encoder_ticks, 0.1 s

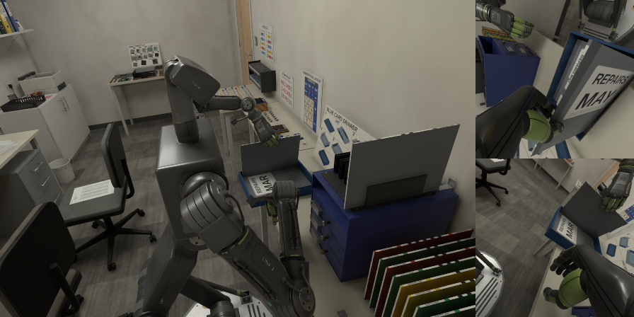R joints 31 22 -58 129 51 -83 -9, 261 37 113, 0 1 -100, 4 100 1, 32, tips 15 23 124, 21 70 126, 4 71 125, -13 71 122, -27 73 109. L joints 78 101 -83 118 104 -55 -96, 375 426 206, 54 27 -80, 4 94 34, 3, tips 15 -36 125, 20 -54 125, 4 -53 124, -12 -51 121, -27 -51 110. Torso joints 447. Base. Camera 59 -716 834, 11 86 -50, 98 -19 -10
2400,2300,1390,3517,2626,1105,1950,32,15,23,124,21,70,126,4,71,125,-13,71,122,-27,73,109,2936,3192,1099,3389,3236,1421,958,3,15,-36,125,20,-54,125,4,-53,124,-12,-51,121,-27,-51,110,447,0,0,2048

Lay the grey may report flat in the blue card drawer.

2400,2300,1389,3517,2626,1105,1950,32,15,23,124,21,70,126,4,71,125,-13,71,122,-27,73,109,2936,3192,1099,3389,3235,1420,959,15,15,-25,125,20,-65,125,4,-64,125,-12,-64,122,-27,-64,110,447,0,0,2048
